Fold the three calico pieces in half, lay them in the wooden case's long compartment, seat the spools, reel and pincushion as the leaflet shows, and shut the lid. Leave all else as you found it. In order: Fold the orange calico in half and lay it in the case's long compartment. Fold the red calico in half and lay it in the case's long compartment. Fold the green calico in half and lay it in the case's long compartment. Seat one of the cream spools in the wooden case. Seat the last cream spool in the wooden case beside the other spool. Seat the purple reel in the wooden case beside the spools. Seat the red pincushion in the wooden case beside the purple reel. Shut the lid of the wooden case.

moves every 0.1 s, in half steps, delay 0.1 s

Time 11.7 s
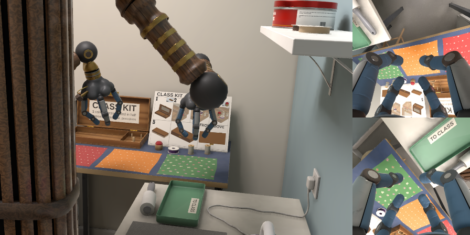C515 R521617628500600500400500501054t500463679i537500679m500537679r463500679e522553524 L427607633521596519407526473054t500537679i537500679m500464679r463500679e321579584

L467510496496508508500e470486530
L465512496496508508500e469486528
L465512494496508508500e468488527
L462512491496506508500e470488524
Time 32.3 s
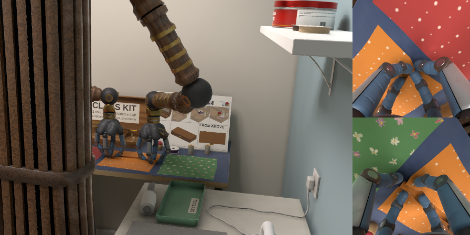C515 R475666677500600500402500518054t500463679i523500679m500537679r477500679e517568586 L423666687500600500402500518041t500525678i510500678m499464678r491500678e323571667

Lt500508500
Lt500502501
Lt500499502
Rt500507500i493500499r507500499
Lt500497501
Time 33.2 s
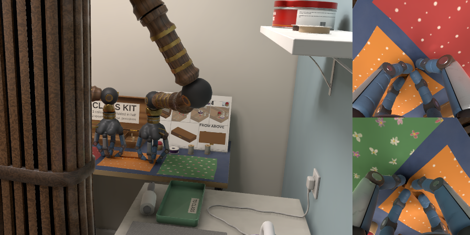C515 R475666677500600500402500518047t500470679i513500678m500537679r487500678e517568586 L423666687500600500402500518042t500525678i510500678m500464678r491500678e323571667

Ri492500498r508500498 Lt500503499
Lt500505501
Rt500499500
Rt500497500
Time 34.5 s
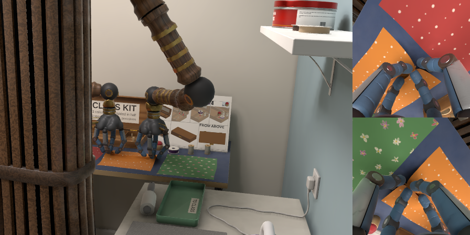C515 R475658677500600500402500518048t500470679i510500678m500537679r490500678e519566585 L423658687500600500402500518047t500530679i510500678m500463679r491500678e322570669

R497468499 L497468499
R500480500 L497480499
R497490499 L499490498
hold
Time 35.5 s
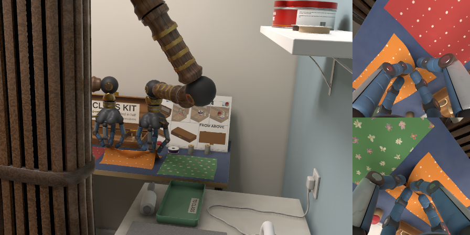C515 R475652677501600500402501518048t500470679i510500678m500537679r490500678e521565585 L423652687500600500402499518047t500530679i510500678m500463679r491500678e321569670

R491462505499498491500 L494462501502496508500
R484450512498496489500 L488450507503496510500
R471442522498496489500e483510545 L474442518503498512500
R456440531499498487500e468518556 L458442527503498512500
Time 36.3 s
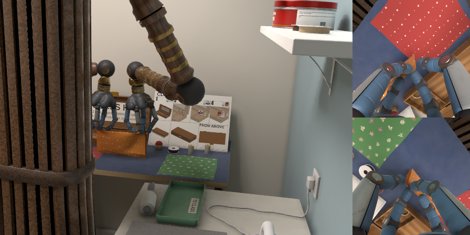C515 R457634691514599499402514514048t500470679i510500678m500537679r490500678e508570607 L405634698488599504402488515047t500530679i510500678m500463679r491500678e311562676

R414496540e427522553 L417496540
R419500537e429518545 L422498537
R424502536 L426500535
R426502535 L427502534
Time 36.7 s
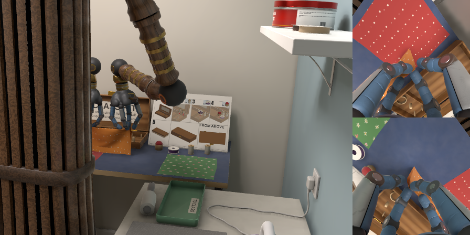C515 R439633700515599499402515514048t500470679i510500678m500537679r490500678e493574619 L387634707487599505402486515047t500530679i510500678m500463679r491500678e296556676

R428504536505500501500e476482568 L428502536
R430504542e492464588 L429504541
R433506547505498501500e483464587 L433506545503500501500
R446512554e470472570 L447512551504500500500
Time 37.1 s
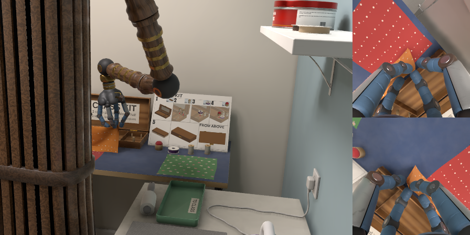C515 R422635709515599501402515514048t500470679i510500678m500537679r490500678e487568636 L371635717487599505402486514047t500530679i510500678m500463679r491500678e285551674

R462518558505500501500 L463518555504500500500
R479524562507500500500 L479524559504500500500
R492530565508498502500 L493528562504502500500
R501532567 L502532562507502500500
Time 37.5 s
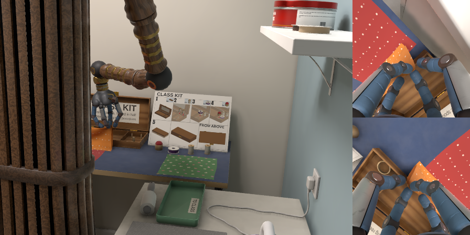C515 R416641723516599504402515514048t500470679i510500678m500537679r490500678e480563648 L365641731487599508402486515047t500530679i510500678m500463679r491500678e285549676

R504532565507500500500e472484531 L504532561507500500500
R507534561507500500500 L506534557506500499500
R507534559508498502500 L508532556506500499500
R511532557508498502500 L510532552506500499500
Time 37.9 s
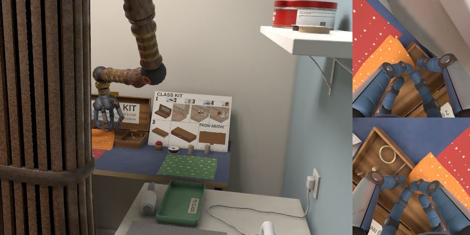C515 R416650738516598507402515514048t500470679i510500678m500537679r490500678e473559655 L366650747488599512402486514047t500530679i510500678m500463679r491500678e292550681

R514532555507500500500 L511532549506502499500
R513528553507500500500 L512528547506502499500
R510526548507498500500 L511524545507502500500
R512522547507498500500 L510522543507500500500
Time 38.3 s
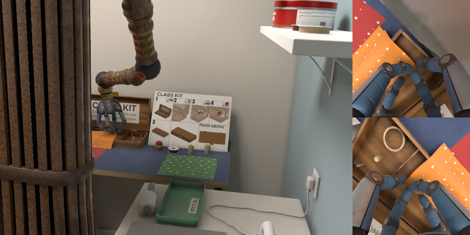C515 R418656749516598510402514514048t500470679i510500678m500537679r490500678e467555661 L368656756488598515402486515047t500530679i510500678m500463679r491500678e299550685

R512520544507500500500 L508522540506500499500
R510516540507500500500 L507518535506500499500
R507512531 L506514529506500499500e526494517
R505508520504500500500 L505510520
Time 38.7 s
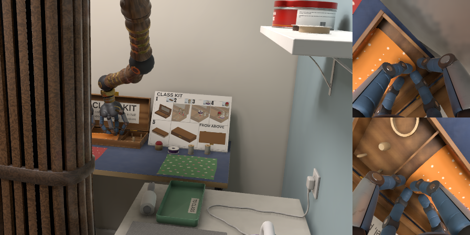C515 R419660758516598513402514514048t500470679i510500678m500537679r490500678e459550666 L369660765489598518402486514047t500530679i510500678m500463679r491500678e305550689

R505504513 L503504512
L502500503
R502498499
hold
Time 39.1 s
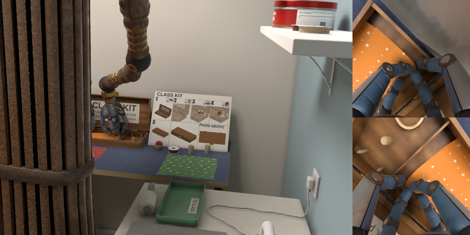C515 R420661760516598515402514515048t500470679i510500678m500537679r490500678e457549667 L369661767489598519402486514047t500530679i510500678m500463679r491500678e307550689

hold
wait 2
R504498495 L503498498
R506498494 L505496497
L505496497
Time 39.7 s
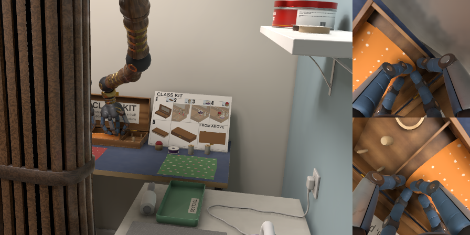C515 R420661760516598515402514515048t500470679i510500678m500537679r490500678e458550667 L370661767489598519402486514047t500530679i510500678m500463679r491500678e307550689

R502496496
hold
hold
Rt500503500i520500500m500490500r480500500 L501498497502502499500t500497500i520500501m500510500r480499501
R502496496502500499500i523500500r477500500 L501496497i523499501r476499501
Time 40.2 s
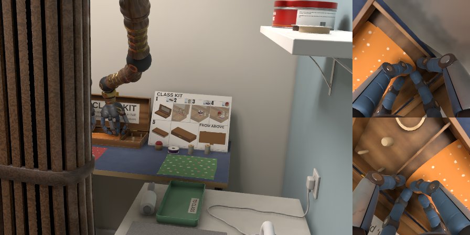C515 R420661760516598515402514515047t500470679i510500678m500537679r490500678e458550667 L370661767489598519402486514047t500530679i510500678m500464679r491500677e307550689

R502494496504498500500 L501494497503500501500i520499501r479500502
R502494496504498500500i507500501r493500501 L501494497504500500500i506500501r493500501
R502490499504500500500t500501499i499500500m500498499 L502490499504500500500i499500501r501500501
R502482503506500499500t500507497i489500496m500490495r511500496 L502484503507500500500i497500500r503500500
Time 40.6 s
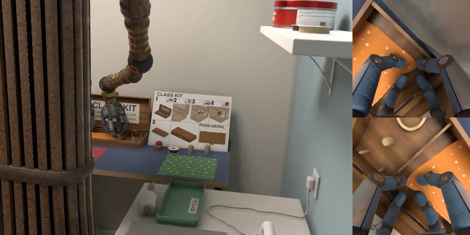C515 R420661760517597518402514514035t500473679i530500678m500528679r470500678e460551665 L370661767490597521402487514034t500527679i530500679m500473679r470500679e305550688

R503474505506500499500t500513494i481500491m500482490r519500491 L501474506
R504464502t500499501i501500501m500500501r499500501 L502464503504502500500
R500454493498500501500t500501500i498500500m500498500r502500500 L500454493500500500500i499500500r501500500
R498450478494500501500t500492504i510500506m500511506r491500506e527494502 L498450478494498501500
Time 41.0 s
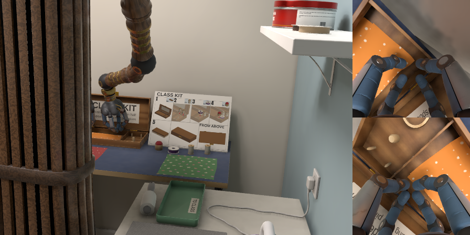C515 R421654761517596520402514515020t500479676i520500675m500518675r480500675e465552664 L370654769490596525402486515034t500527679i527500679m500473679r472500679e302548688

R496454454489500502500t500495502r495500503 L494452455489498502500
R495460433487502501500 L492458432487498501500e470492492
R492470414489502502500 L486468415488498503500e463496480
R490478401489502502500 L485478404489500502500e463506469
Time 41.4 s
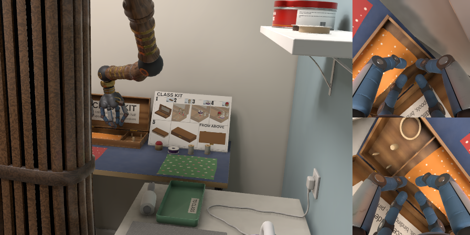C515 R419645750516598514402514514033t500473679i526500679m500526679r474500679e474556659 L368644757489598518402486514034t500527679i527500679m500473679r473500679e293547685

R487486396489502502500 L485486397491500501500e462510460
R486492394492500502500 L484492395491498501500e463510457
R483498394492500502500 L484498395490498499500
R481504395491502505500 L486502394491500496500
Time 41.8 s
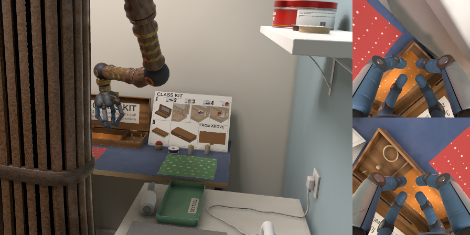C515 R416642727514599509402512514034t500473679i527500679m500526679r474500679e480565645 L365642735489599512402487514034t500527679i527500679m500473679r473500679e283549674

R479508396492502507500 L486506394490500495500
R477512395493500509500e506538429 L486508394490500492500
R474512394493500509500 L486510394490500492500
R476512398493500509500 L487512396491498493500
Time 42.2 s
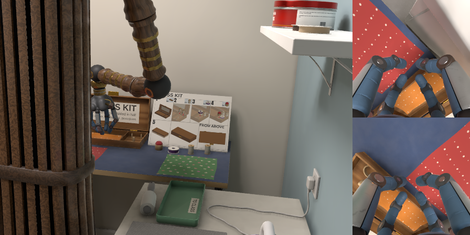C515 R411643704508600504401507514034t500473679i527500679m500526679r474500679e481574627 L361643712494600507401494515034t500527679i527500679m500473679r473500679e273551660

R478512408493500509500 L489510408491498493500
R481510422495500508500 L490508422491500493500
R487506443496500505500 L492506444
R492504463 L497504464496500498500
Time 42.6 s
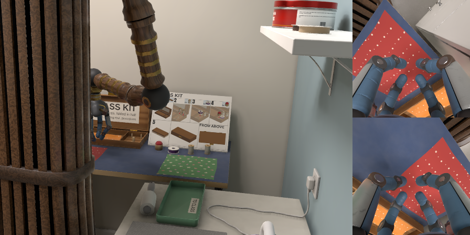C515 R405645686501600502401501514034t500473679i527500679m500526679r474500679e481579613 L359645693499600502401499515034t500527679i527500679m500473679r473500679e266549652

R496504481497500502500 L500502484
L500500493497500499500
L501498497
hold
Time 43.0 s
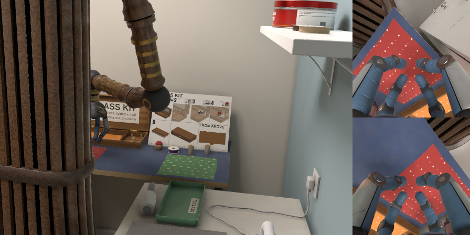C515 R404646683500600500401500514034t500473679i527500679m500526679r474500679e481579612 L358646690500600500401500514034t500527679i527500679m500473679r473500679e265549651

Rt500497500i503500500m500503500r497500500 Lt500503500i503500500m500497500r497500500
R502506499t500492500i508500500m500509500r492500500 L503504501t500508500i508500500m500491500r492500500
R504516502t500491500i509500500m500510500r490500500 L503510505t500509500i510500500m500490500r490500500
R505526509 L502518508
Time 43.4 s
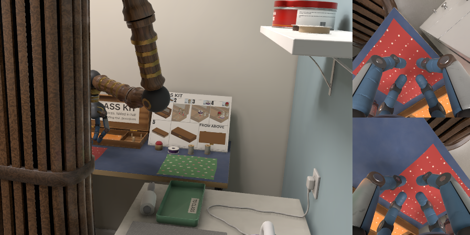C515 R404647683500600500401500514044t500468679i531500679m500531679r469500679e480579612 L358647690500600500401500514044t500532679i531500679m500469679r469500679e266549651

R504532511t500497500i504500500 L504522511r496500500
R503534512 L505524513
R505536513 L504524511e516514500
R504536511 L503524510
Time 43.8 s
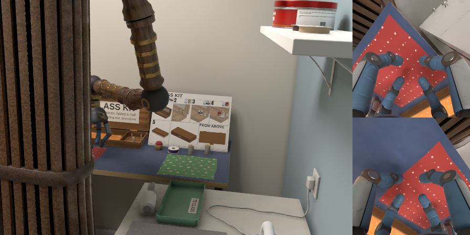C515 R405655686500600500401500514054t500464679i536500679m500537679r463500679e479579613 L359652693500600500401500515054t500536679i537500679m500463679r463500679e269552652

R506534510 L503524510
R504532507 L504524507
R502528503 L502522503
R502524499 L500518500
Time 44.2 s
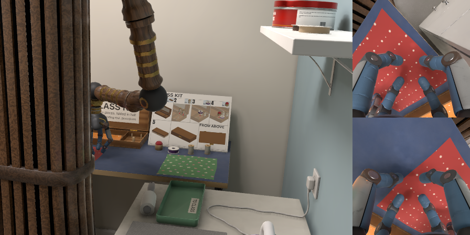C515 R406662689500600500401500514054t500463679i537500679m500537679r463500679e477579614 L360658695500600500401500515054t500536679i537500679m500463679r463500679e271554652

R503518498 L501516497
R507510496 L501512497
R513504495 L501508497
R525502495 L501512497
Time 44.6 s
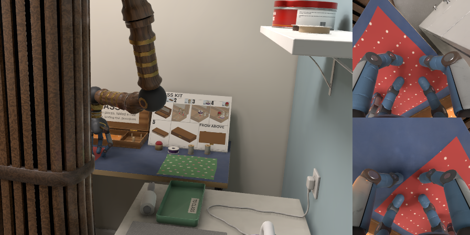C515 R406666688500600500401500514055t500463679i536500679m500537679r463500679e478579613 L359661696500600500401500514054t500536679i537500679m500463679r463500679e272554652

R532502495 L502516499
R526502496 L503516498
R514502496m500498500 L502514496
R507502496 L501510497
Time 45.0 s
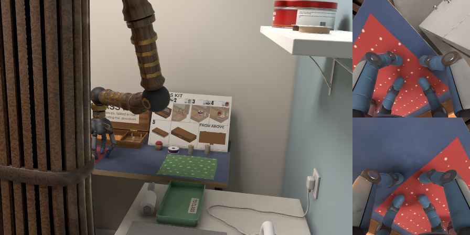C515 R411666688499600500401499514055t500464679i536500679m500538679r463500679e481579612 L360665695500600500401500514054t500536679i537500679m500463679r463500679e274555652

L500504500
L500502500
hold
Lt500501500i499500500
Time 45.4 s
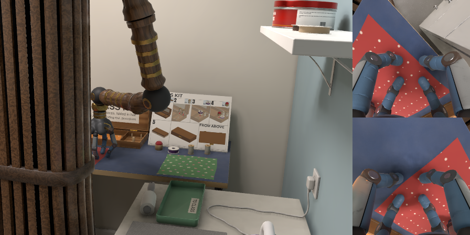C515 R411666688499600500401499514055t500464679i536500679m500538679r463500679e481579612 L360666695500600500401500514054t500536679i537500679m500463679r464500678e274555652

hold
Rm501497499 Li493500501r507500501
Ri501499500
Li493500501r507500501
Ri501499500m500499500 L501504497i492500500r507500500
Rm500501500 Li492500499r508500499
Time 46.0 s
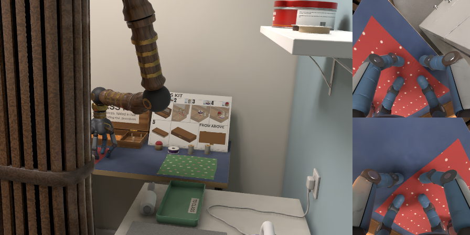C515 R411666688500600500401500514052t500464679i537500679m500535678r463501679e481579612 L360666696500600500401500514054t500537679i532500680m500463679r469500680e274555652

Rt500499500 Li491500499r508500499
hold
Rr500498501
hold
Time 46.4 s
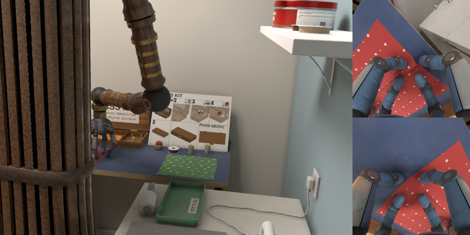C515 R411666688500600500401500514053t500463679i537500679m500536678r463501679e481579612 L360666695500600500401500514054t500537679i524500679m500463679r476500679e274556652

Rr499498501
Ri501499501
Rr499497501
hold
Ri493500501r507499501
hold
Ri493500501r507499501
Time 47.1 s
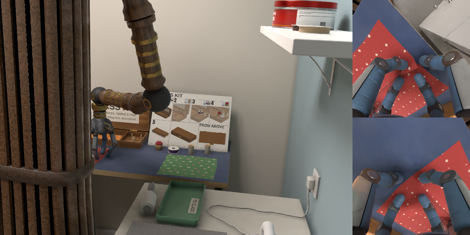C515 R411666688500600501401500514054t500463679i533500680m500536678r466501680e481579612 L360666695500600500401500514054t500537679i523499679m500463679r477500679e274556652

Ri493500500r508499499
Ri493500500r509499498
Ri493500500r508499498
Ri493500500r505500499
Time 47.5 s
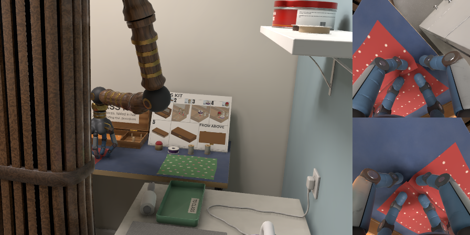C515 R411666688500600500401500514054t500463679i526500680m500536678r475500679e481579612 L360666695500600500401500514054t500537679i523500679m500463679r477500679e274556652

Ri492500499
Ri491499497
R502504499i493499497
Ri498499497
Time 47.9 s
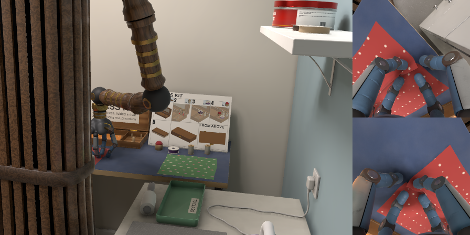C515 R412666688500600500401500514054t500463679i516500678m501536678r478500678e481579612 L360666695500600500401500514054t500537679i523500679m500463679r477500679e274556652

Ri504500500m499501501
Ri506500502
hold
Ri503501501
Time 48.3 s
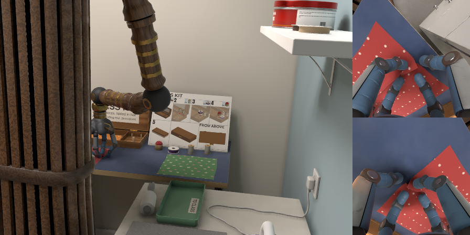C515 R412666688500600500401500514054t500463679i521500678m501536678r478500678e481579612 L360666695500600500401500514054t500537679i523500679m500463679r477500679e274556652

hold
Lt500493500i493500500r507500500
hold
Li493500499r507500499
Li492501499r507500499
Li492501498r508500498
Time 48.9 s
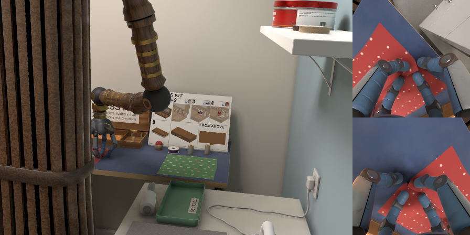C515 R412666688500600500401500514054t500463679i521500678m501536678r478500678e481579612 L360666696500600500401500514048t500530679i516500679m500463679r484500679e274556652

Lt500499500i491500497r508500498
Li493500497r508500497
hold
Lt500498500
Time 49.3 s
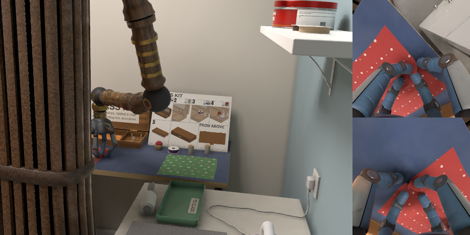C515 R412666688500600500401500514054t500463679i521500678m501536678r478500678e481579612 L360666695500600500401500514046t500529679i510500678m500463679r490500678e274556652

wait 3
Ri493500500r507500500 Lt500501500
Rt500512500 Lt500502500
Rt500511501i493500499r507500499
Rt500508500i493500499r507500499 Lt500503500
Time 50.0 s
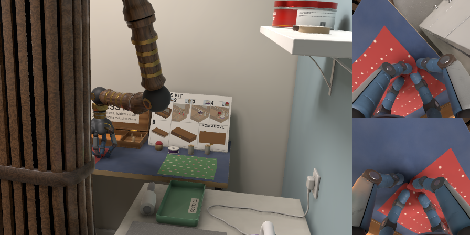C515 R412666688500600500401500514046t500471679i516500678m501536679r484500678e481579612 L360666695501600500401501514046t500529678i510500678m500463678r490500678e274556652

Ri492500498r507500499
Rt500499499i492500498r508500498 Lt500502501
Rt500496499i493500498r507500498 Lt500500501
Rt500493499 Lt500499501
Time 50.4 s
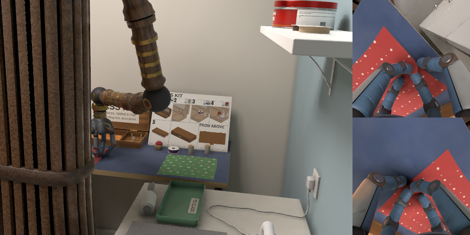C515 R412666688500600500401500514045t500472678i509500678m501536678r490500678e481579612 L360666695501600500401501514047t500530678i510500678m500463678r490500678e274556652

Rt500497500i496500498 Lt500498501
Rt500500501 Lt500498501
Rt500502501 Lt500498500
hold
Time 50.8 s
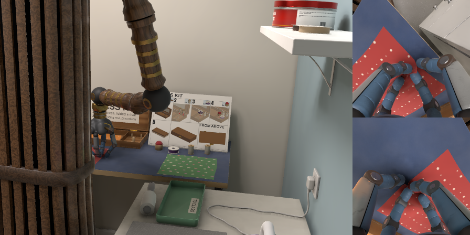C515 R412666688500600500401500514048t500469679i509500678m501536679r490500678e481579612 L359666696500600500401500514045t500528679i510500678m500463679r490500678e274555652

Rt500503500 Lt500500499
R501496497t500504499 L501496497t500502499
R501486497t500505499 L501486497t500503498
R501472497t500501500 L502470499t500502500
R501460497t500498501 L501460497t500501501e493494500
